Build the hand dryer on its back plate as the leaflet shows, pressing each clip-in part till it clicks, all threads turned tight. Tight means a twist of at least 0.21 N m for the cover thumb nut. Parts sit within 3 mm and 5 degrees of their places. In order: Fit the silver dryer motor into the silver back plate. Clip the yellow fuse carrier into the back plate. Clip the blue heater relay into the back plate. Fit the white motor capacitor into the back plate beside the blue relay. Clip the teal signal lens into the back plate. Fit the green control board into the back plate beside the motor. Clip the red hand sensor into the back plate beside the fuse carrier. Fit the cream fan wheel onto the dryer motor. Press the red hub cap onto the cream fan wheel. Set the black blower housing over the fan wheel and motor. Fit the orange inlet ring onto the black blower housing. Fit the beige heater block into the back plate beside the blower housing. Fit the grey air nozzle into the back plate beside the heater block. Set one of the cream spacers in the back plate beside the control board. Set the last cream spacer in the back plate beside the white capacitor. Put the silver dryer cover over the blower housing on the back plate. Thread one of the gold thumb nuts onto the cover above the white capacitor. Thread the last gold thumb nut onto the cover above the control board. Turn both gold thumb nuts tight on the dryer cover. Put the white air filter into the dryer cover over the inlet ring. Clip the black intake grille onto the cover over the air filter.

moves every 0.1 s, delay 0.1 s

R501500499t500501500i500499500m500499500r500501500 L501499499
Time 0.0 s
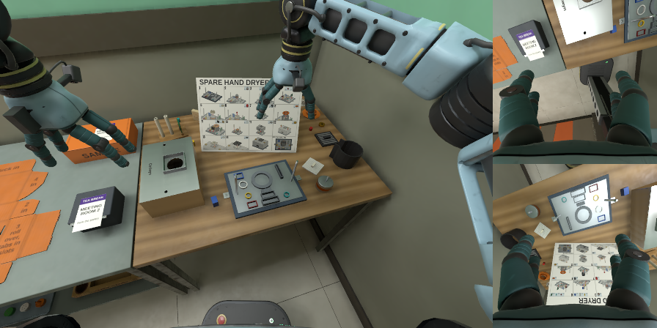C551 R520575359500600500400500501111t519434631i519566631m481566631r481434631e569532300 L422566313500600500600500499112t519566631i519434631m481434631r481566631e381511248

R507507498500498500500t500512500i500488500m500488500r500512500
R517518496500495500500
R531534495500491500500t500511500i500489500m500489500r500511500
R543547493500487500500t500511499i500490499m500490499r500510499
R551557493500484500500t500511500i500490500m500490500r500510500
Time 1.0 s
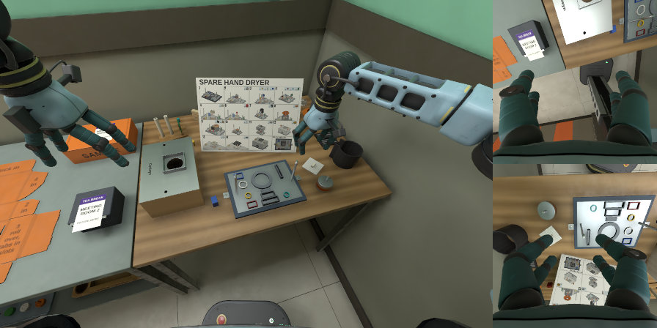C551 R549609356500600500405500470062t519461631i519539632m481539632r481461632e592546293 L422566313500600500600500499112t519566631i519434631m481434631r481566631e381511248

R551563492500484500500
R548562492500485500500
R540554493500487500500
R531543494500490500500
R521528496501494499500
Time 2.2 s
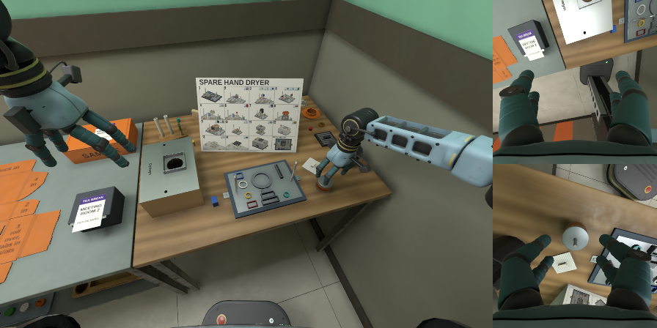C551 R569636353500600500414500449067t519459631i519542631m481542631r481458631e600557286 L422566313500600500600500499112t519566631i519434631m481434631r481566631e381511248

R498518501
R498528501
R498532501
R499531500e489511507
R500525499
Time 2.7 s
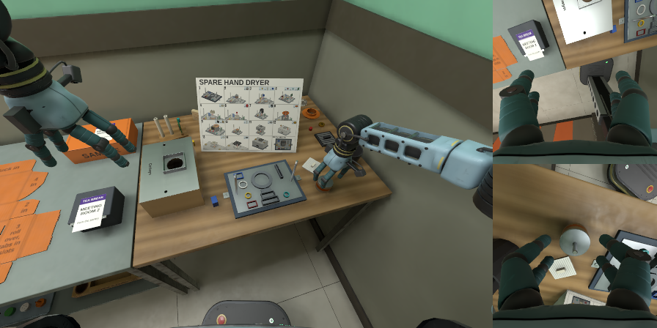C551 R569645353500600500414500449067t519458631i519542631m481542631r481458631e597562288 L422566313500600500600500499112t519566631i519434631m481434631r481566631e381511248

R500515499
R500507498
hold
hold
hold
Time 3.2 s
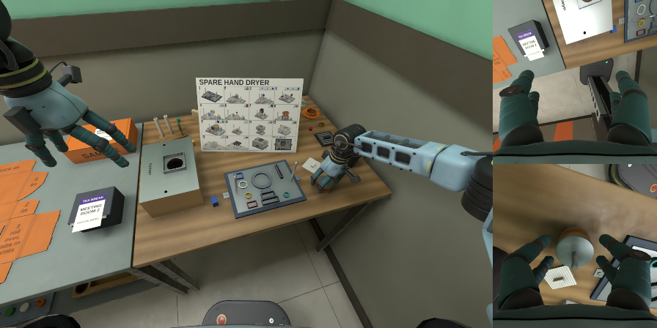C551 R569650353500600500414500449067t519458631i519542631m481542631r481458631e596563289 L422566313500600500600500499112t519566631i519434631m481434631r481566631e381511248

R500500499
hold
Rt500512500i500488500m500488500r500512500
hold
Rt500512500i500488500m500488500r500512500
Rt500501500i500498500m500498500r500502500
Rt500513497i500481496m500481496r500519496
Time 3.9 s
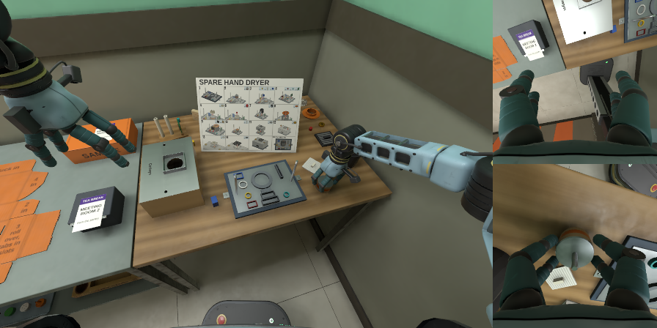C551 R569650353500600500414500449044t519470631i519531631m481531631r481469631e596563289 L422566313500600500600500499112t519566631i519434631m481434631r481566631e381511248

Rt500528489i500460483m500460483r500540483
Rt500540478i500446463m500446463r500554463
Rt500541476i500445458m500446458r500554458
Rt499538479i500446460m500447460r500552461
Rt499536480i500447462m500448462r500551463
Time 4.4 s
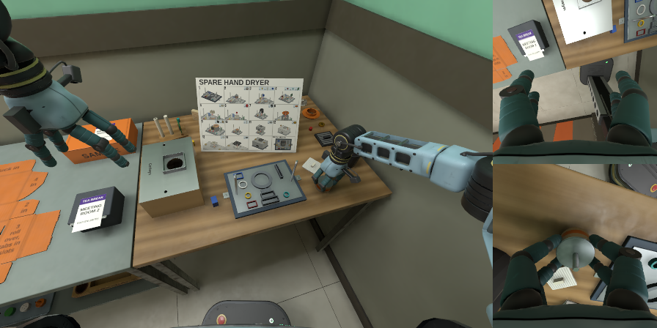C551 R569650353500600500414500449034t520476629i519527630m481526630r481475630e596563289 L422566313500600500600500499112t519566631i519434631m481434631r481566631e381511248

Rt498535482i500448464m500449464r500550465
Rr500549466
Ri500449465m500449465
Rr500549467
Rt499534483
hold
R500498498
R499497498
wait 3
R492487494500498500500
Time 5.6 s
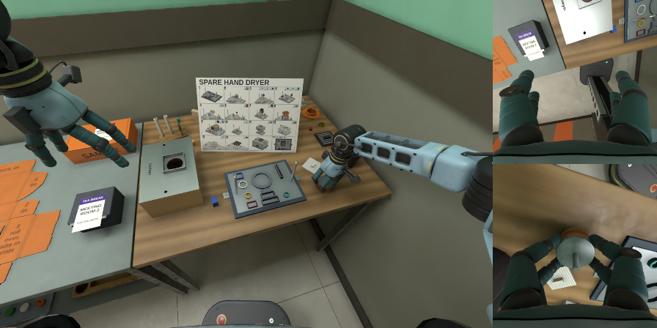C551 R568650353500600500414500449035t519475629i519527630m481526630r481475630e596562289 L422566313500600500600500499112t519566631i519434631m481434631r481566631e381511248

R483477488500496500500
R466469478500492501500
R452467469500488500500
R440467462500485500500
R435467459500484500500
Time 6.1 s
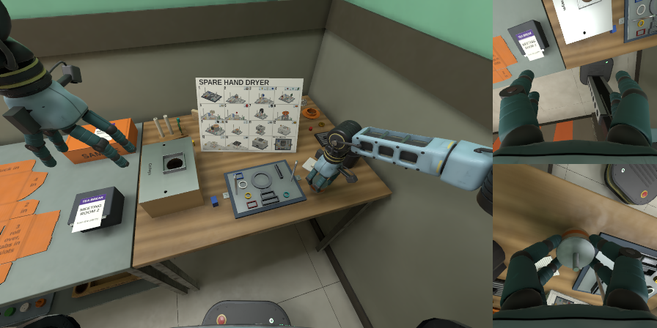C551 R555640345500600500420500440035t519475629i519527630m481526630r481475630e598558288 L422566313500600500600500499112t519566631i519434631m481434631r481566631e380511248

R433468458500484501500
R433468458500484501500
R433469457499483501500
R433469457499483500500e474489519
R435470458499484500500e469487521
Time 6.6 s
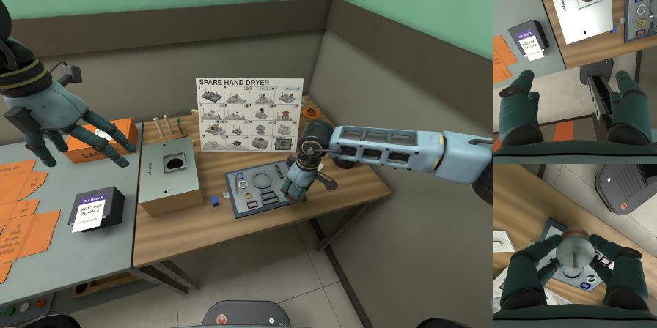C551 R529628329500600500435500424035t519475629i519527630m481526630r481475630e593554292 L422566313500600500600500499112t519566631i519434631m481434631r481566631e381511248

R439471461500485500500e466488521
R449476468500488501500e471490516
R462481475500490501500
R477488484
hold
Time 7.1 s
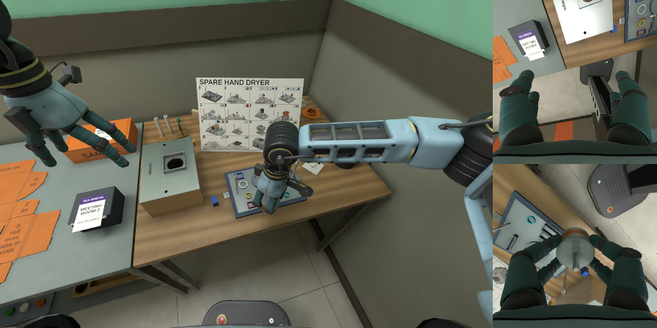C551 R510620317500600500448500414035t519475629i519527630m481526630r481475630e583550298 L422566313500600500600500499112t519566631i519434631m481434631r481566631e381511248

hold
hold
hold
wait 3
R502499499
hold
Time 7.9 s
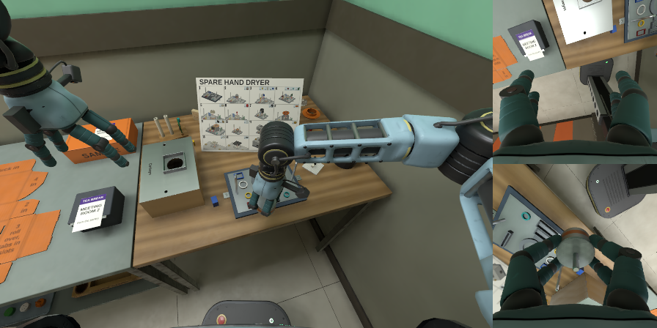C551 R509619317499600500449500414035t519475629i519527630m481526630r481475630e582549299 L422566313500600500600500499112t519566631i519434631m481434631r481566631e381511248

hold
hold
hold
B503500500
B511499501
B522498501
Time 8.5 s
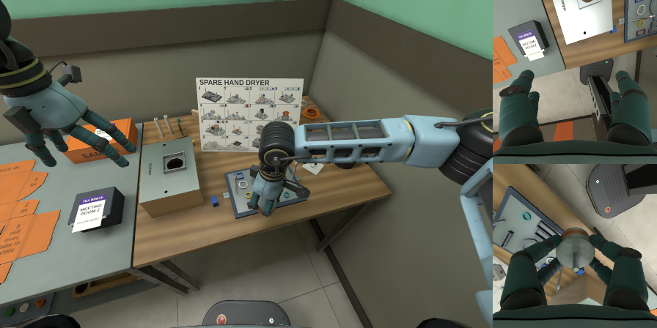C550 R509619317499600501449500414035t519475629i519527630m481526630r481475630e582550300 L422566313500600500600500499112t519566631i519434631m481434631r481566631e381511249

B534497502
Rt499533484i501449464m501450465r501548467 B543496503
B550496503
Ri501449464m501449464r501549467 B552496503
B551496503
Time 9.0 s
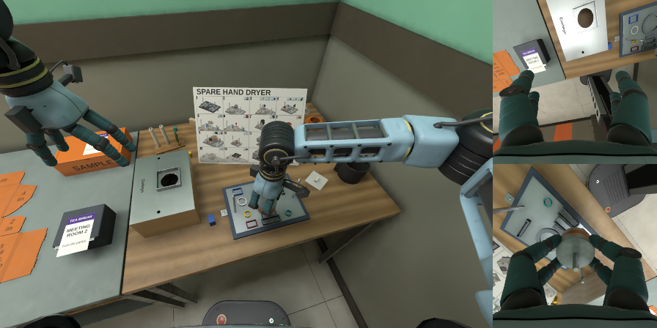C551 R509620317499600500449500414035t519475629i519527630m481526630r481475630e582550298 L422566313500600500600500499112t519566631i519434631m481434631r481566631e381511248

B546496503
B539496503
B529497502
B517499501
hold
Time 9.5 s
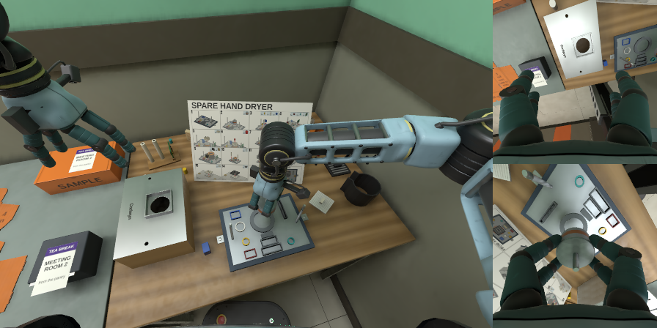C551 R509620316499600500449500414035t519475629i519527630m481526630r481475630e582549297 L422566312500600500600500499112t519566631i519434631m481434631r481566631e380511246

hold
Ri501449464m501449464r501549467
Ri501449464m501449464r501549467
Ri501449464m501449464r501549467
Ri501449464m501449464r501549467
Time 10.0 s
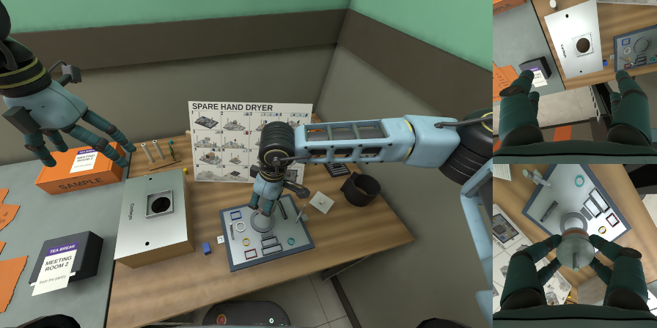C550 R509619317499600500449500414035t519475629i519527630m481526630r481475630e582550299 L422566313500600500600500499112t519566631i519434631m481434631r481566631e381511249

Ri501449464m501449464r501549467
Ri501449464m501449464r501549467
Ri501449464m501449464r501549467
Rt499533485i501449464m501449464r501549467
Ri501449464m501449464r501549467
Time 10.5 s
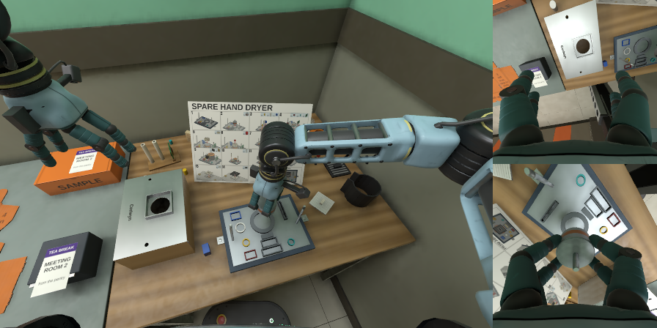C551 R509619317499600500449500414035t519475629i519527630m481526630r481475630e582550299 L422566313500600500600500499112t519566631i519434631m481434631r481566631e381511248

Ri501449464m501449464r502549467
Ri501449464m501450464r502549467
Ri502449465m502450465r502548468
R501502498i502450465m502450465r502548468e500503500 L501503498e501503501
R501509499i502450465m502450465r502548468e500511500 L501510498e501510501
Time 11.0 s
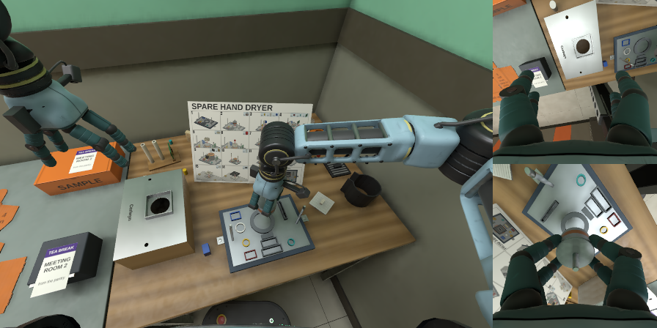C551 R509620317499600500449500414035t519475630i519527630m481526630r481475630e582550298 L422566313500600500600500499112t519566631i519434631m481434631r481566631e381511248

R501519499i502450465m502450465r502548468e500520500 L501520499e501519502
R501527499i502450465m502450465r502548468e499527500 L501529499e500526502
R500533499i502450465m502450465r502548468e499531500 L500534499e499530502
R500531499i502450465m502450465r502548468e499531500 L500532498e500530501
R500528499i502450465m502450465r502548468e500530500 L501529498e500529501
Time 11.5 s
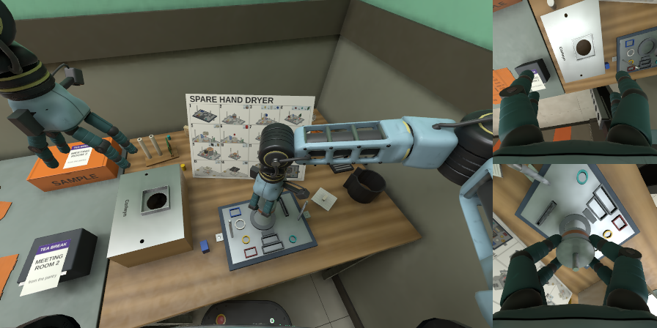C551 R509621317499600500449500414035t519475630i519527630m481526630r481475630e582550298 L422568313500600500600500499112t519566631i519434631m481434631r481566631e381511248

R501521498i502450465m502450465r502548468e501526500 L501522498e502527501
R501513498i502450465m502450465r502548468e501518500 L501514498e502519501
Ri502450465m502450465r502548468
Ri502450465m502450465r502548468
Rt498532486i502450465m502450465r502548468
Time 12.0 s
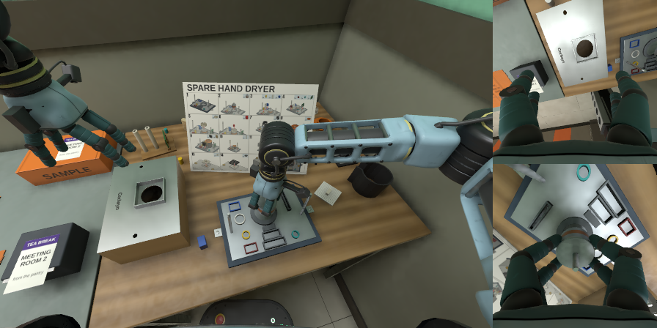C551 R509619317499600500449500414035t519475630i519527630m481526630r481475630e582549298 L422566313500600500600500499112t519566631i519434631m481434631r481566631e381511248

Ri502450465m502450465r502548468
Ri502450465m502450465r502548468
Rt499533485i502450465m502450465r502548468
R501502499i502450465m502450465r502548468
R500510499i502450465m502450465r502548468
R499517500i502450465m502450465r502548468
R499519500i502450465m502450465r502548468
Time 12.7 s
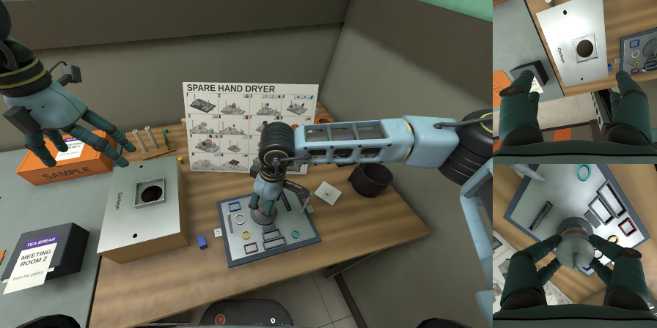C551 R509621317500600500449500414035t519475630i519526630m481526630r481475630e582551299 L422566313500600500600500499112t519566631i519434631m481434631r481566631e381511248

R499516499i502450465m502450465r502548468
R500509499i502450465m502450465r502548468
Ri502450465m502450465r502548469
Ri502450465m502450465r502548469
Rt499533486i502450465m502450465r502548469
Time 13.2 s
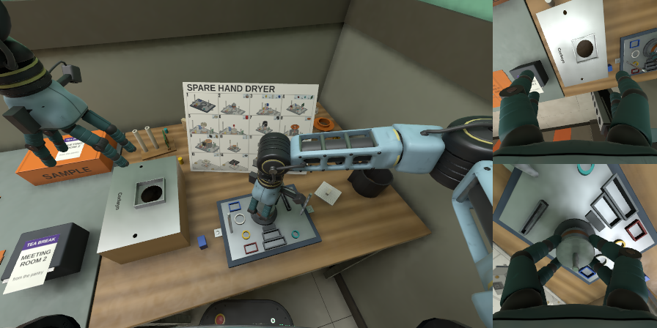C551 R508627317499600500449500414035t519475630i519526630m481526630r481475630e581553299 L422566313500600500600500499112t519566631i519434631m481434631r481566631e381511248

Ri502450465m502450465r502548469
Ri502450465m502450465r502548469
R500499500499500500500t499532486i502450466m502451466r502548469
R500500500498500500500i502451467m502451467r502547470
R500502500i502451467m502452467r502547470
R501503500i502451467m502452467r502547470
R501504499t499531487i502451468m502452468r502546471
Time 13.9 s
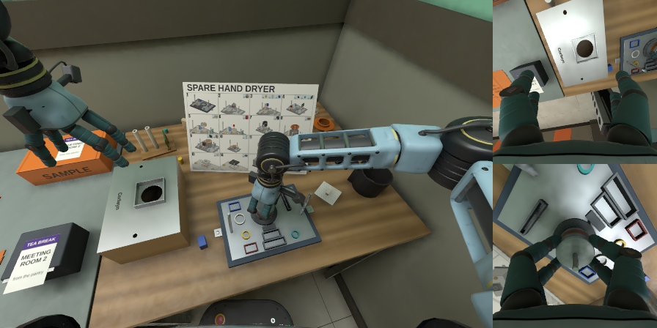C551 R508627317500600498449498414035t519475630i519526630m481526630r481475630e581554299 L422566313500600500600500499112t519566631i519434631m481434631r481566631e381511248

R501504499i502451468m502452468r502546471
Ri502451468m502452468r502547471
R501501499i502451468m502452468r502547471
Ri502451468m502452468r502547471
Ri502452468m502452468r502547471
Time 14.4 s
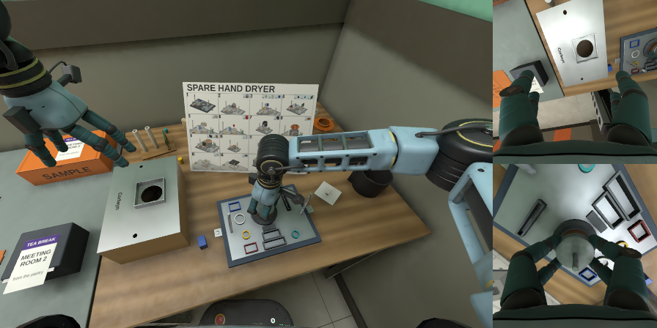C551 R508629317499600498449498414035t519475630i519526630m481526630r481475630e580554299 L422566313500600500600500499112t519566631i519434631m481434631r481566631e381511248

Ri502452468m502452468r502546471
Ri502452468m502452468r503546471
R501500499i502452468m502452468r503546471
R501504499i502452468m502452468r503547471
R501508499i502452468m502452468r503547471
R501510498i502452468m502452468r503547471
R501512499i502452468m502452468r503547471
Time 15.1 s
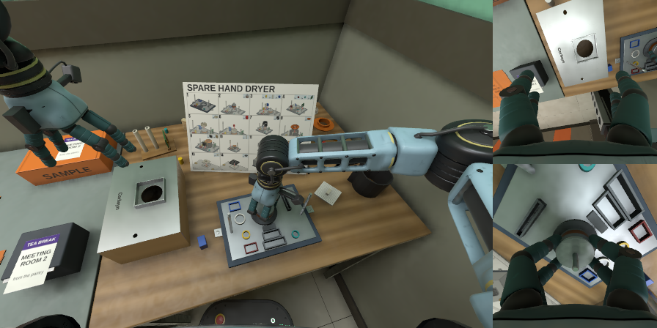C550 R508630318499600499449499414035t519475630i519526630m481526630r481475630e580555300 L422566313500600500600500499112t519566631i519434631m481434631r481566631e381511248

R501513499t499534483i500452469m500452469r500548469
R501513499
Rt499534482i500451468m500451468r500548468
R501510499t499535482i500450467m500450467r500549467
R501505499t499536481i500449465m500449465r500550465
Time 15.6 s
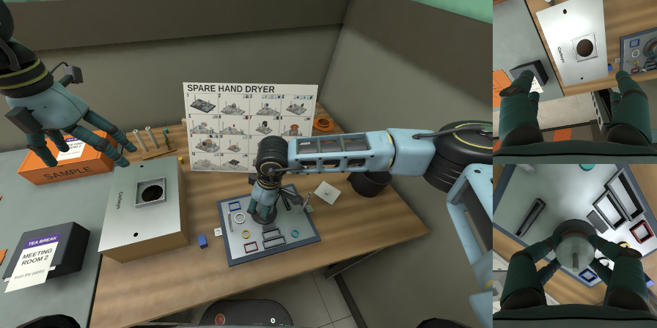C550 R508630319499600499449499414035t519475629i519526630m481526630r481475630e580555301 L422566314500600500600500499112t519566631i519434631m481434631r481566631e381511250

R501501499t499537480i500448463m500448463r500551463
R501499499
R501498498
hold
R501498498
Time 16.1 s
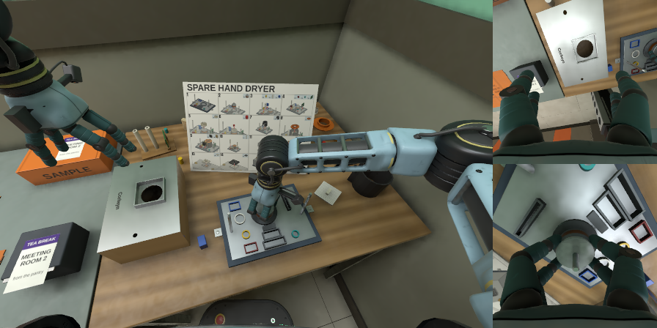C551 R508630317499600499449498414035t520475629i519526630m481526630r481475630e580555299 L422566313500600500600500499112t519566631i519434631m481434631r481566631e381511248

hold
hold
R501497499
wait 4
L500499499
L496498500501498499500
L488497501502495498500
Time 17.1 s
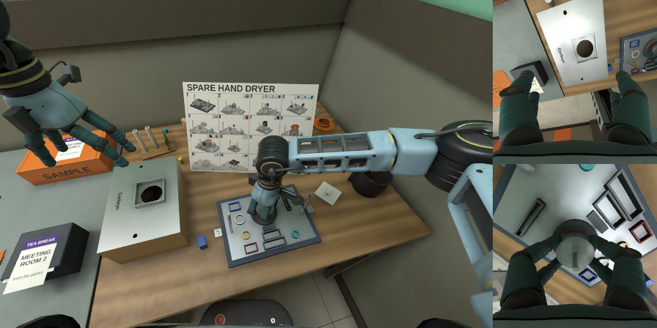C551 R508630317499600499449498414035t520475629i519526630m481526630r481475630e580555299 L422566313500600500600500499112t519566631i519434631m481434631r481566631e381511248

L478496503503491496500e491510489
L467497505504488494500e488515484
L458499505505485492500e485522480
L452503505506483490500e482531480
L449510505505481488500
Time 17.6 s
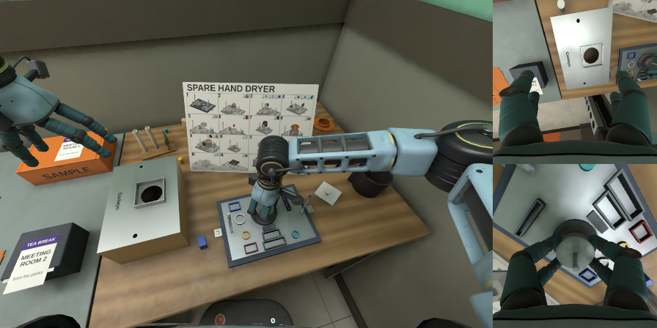C551 R508630317499600499449498414035t520475629i519526630m481526630r481475630e580555299 L409565316509599506598490515112t519566631i519434631m481434631r481566631e375519241

L451518506504481486500
L457528508502483485500e482553493
L468538512500487485500e485557504
L482545518498492486500e488560517
L498549524497496488500
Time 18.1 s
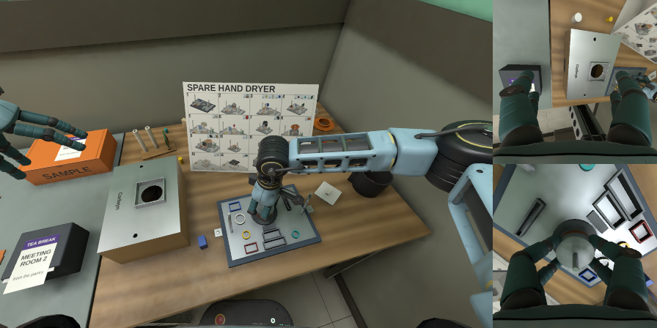C551 R508630317499600499449498414035t520475629i519526630m481526630r481475630e581555299 L393576320528595513588469535112t519566631i519434631m481434631r481566631e368539238

Re499499502 L514548530496501491500e500552541
L526544534495505496500e506546551
L535537538495509501500e512534558
L539528539495511507500e516515559
L538518538497512511500e520500560
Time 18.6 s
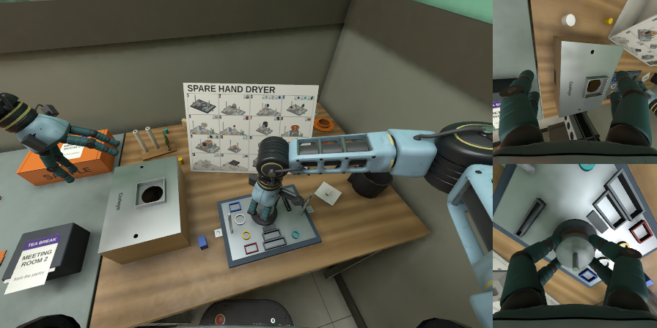C551 R509630317499600499449498414035t520475629i519526630m481526630r481475630e581555299 L402594334535594504588466532112t519566631i519434631m481434631r481566631e371556257

L533508535498512516500e522488555
L525500532499511518500e523482549
Re498498501 L518494528501509519500e523477541
L511490524502507519500e521476533
L506488519502505517500e518479525
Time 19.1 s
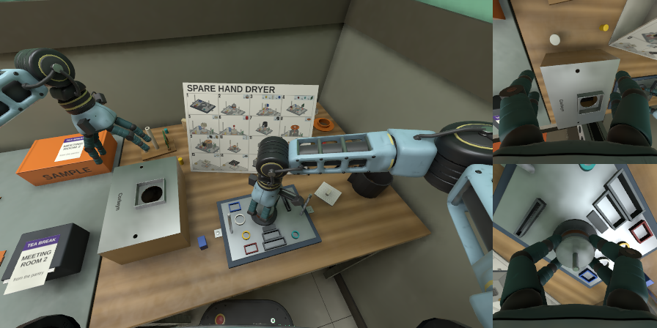C551 R508630317499600499449498414035t520475629i519526630m481526630r481475630e580555299 L411595346514599498597487519112t519566631i519434631m481434631r481566631e379549275

L503488514502504514500e515482519
L501490509502502510500e510486511
hold
hold
hold
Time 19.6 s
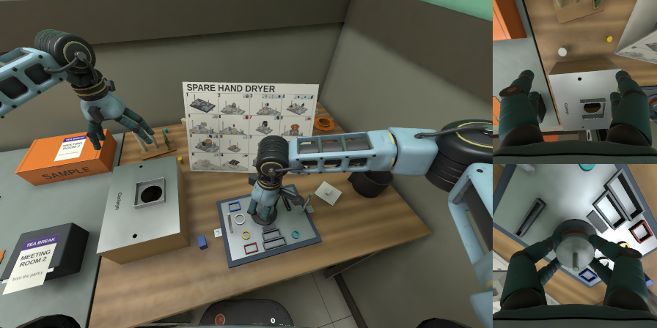C551 R508630317499600499449498414035t520475629i519526630m481526630r481475630e580555299 L411592351500600500599500516112t519566631i519434631m481434631r481566631e382544279

hold
hold
hold
hold
L502498497
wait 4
R501498499500500500500
hold
hold
hold
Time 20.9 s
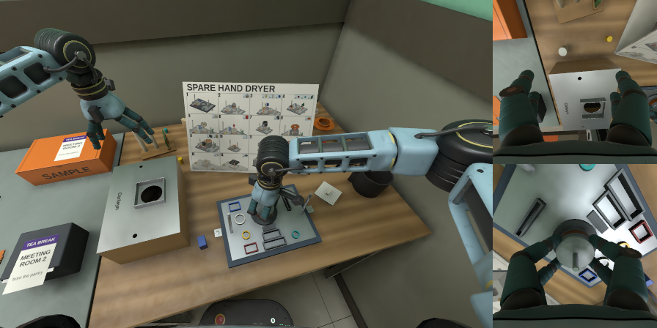C551 R508630317499600499450498414035t520475629i519526630m481526630r481475630e581555299 L411591350500600500599500516112t519566631i519434631m481434631r481566631e382544279

Rt499529487i500457476m500457476r500542476 L505502502500510500500t500494500i500506500m500506500r500494500
Rt500510497i500483495m500483495r500516495 L508505506500521500500t500488500i500512500m500512500r500488500
R501497499t500499500i500501500m500501500r500499500 L513508511500534500500t500488500i500512500m500512500r500488500
Rt500497500i500503500m500503500r500497500 L516510515500543500500t500489500i500511500m500511500r500489500
Rt500495500i500504500m500504500r500496500 L520512517500549500500t500489500i500511500m500511500r500489500
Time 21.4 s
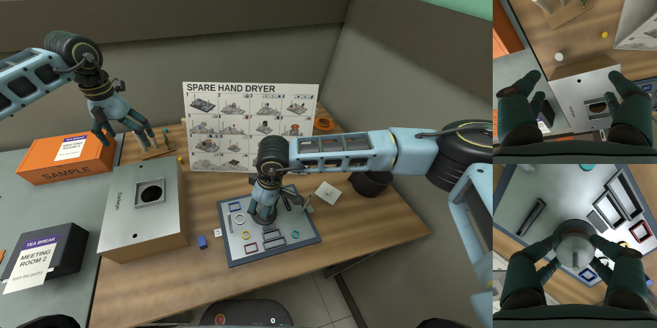C551 R508629317499600499449498414040t520473630i519529631m481529631r481472630e581555299 L414594354500600499599500486090t519553631i519446631m481446631r481554631e385545283

R501495499t499490501i500508500m500509500r500490500 L521513518501552500500t500489500i500511500m500511500r500489500
R503486500500500499500t499490501i500509500m500509500r500489500 L521513519501553500500t500489500i500511500m500511500r500489500
R506473504501500499500t499494501i500506500m500506500r500493501 L520513519501553500500t500489500i500511500m500511500r500489500
R514459512i500502501 L519513519500553500500t500489500i500511500m500511500r500489500
R521448520r500500501 L520513518501553500500t500488500i500511500m500511500r500489500
